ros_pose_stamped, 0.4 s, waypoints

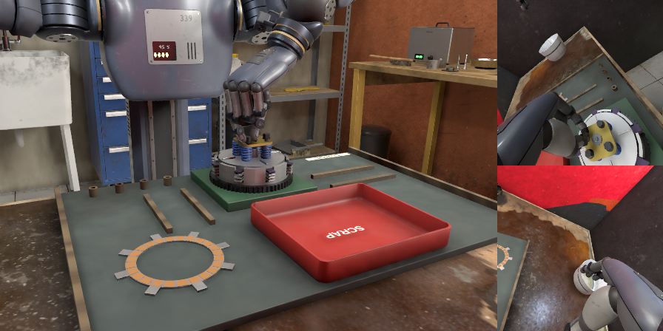R 461 -345 297, 0 0 -100, 92 -39 0, 96, tips 15 -12 123, 21 106 124, 4 106 125, -13 107 122, -28 104 102. L 467 25 108, 0 1 -100, -19 98 1, 0, tips 15 -37 124, 17 -56 126, 7 -45 63, -10 -43 56, -22 -41 51. Camera 1060 -232 268, -87 38 -31, 40 92 2
right_pose: {position: {x: 0.4610, y: -0.3451, z: 0.2973}, orientation: {x: 0.832, y: 0.554, z: 0.000, w: 0.000}}
right_gripper: {position: 0.0960}
right_thumb: {thumb_x: 0.0150, thumb_y: -0.0120, thumb_z: 0.1231}
right_index: {index_x: 0.0211, index_y: 0.1056, index_z: 0.1242}
right_middle: {middle_x: 0.0040, middle_y: 0.1063, middle_z: 0.1253}
right_ring: {ring_x: -0.0125, ring_y: 0.1067, ring_z: 0.1216}
right_little: {little_x: -0.0281, little_y: 0.1044, little_z: 0.1022}
left_pose: {position: {x: 0.4673, y: 0.0249, z: 0.1083}, orientation: {x: 0.096, y: -0.995, z: -0.003, w: 0.001}}
left_gripper: {position: 0.0000}
left_thumb: {thumb_x: 0.0150, thumb_y: -0.0367, thumb_z: 0.1238}
left_index: {index_x: 0.0173, index_y: -0.0562, index_z: 0.1257}
left_middle: {middle_x: 0.0067, middle_y: -0.0449, middle_z: 0.0628}
left_ring: {ring_x: -0.0102, ring_y: -0.0426, ring_z: 0.0560}
left_little: {little_x: -0.0217, little_y: -0.0415, little_z: 0.0514}

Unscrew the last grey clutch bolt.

right_pose: {position: {x: 0.4612, y: -0.3457, z: 0.2964}, orientation: {x: 0.832, y: 0.554, z: 0.001, w: 0.000}}
left_pose: {position: {x: 0.4676, y: 0.0245, z: 0.1079}, orientation: {x: 0.266, y: -0.964, z: -0.001, w: 0.000}}
left_thumb: {thumb_x: 0.0193, thumb_y: -0.0511, thumb_z: 0.1193}
left_index: {index_x: 0.0189, index_y: -0.0414, index_z: 0.1200}
left_middle: {middle_x: 0.0066, middle_y: -0.0444, middle_z: 0.0634}
left_ring: {ring_x: -0.0103, ring_y: -0.0428, ring_z: 0.0558}
left_little: {little_x: -0.0211, little_y: -0.0410, little_z: 0.0517}
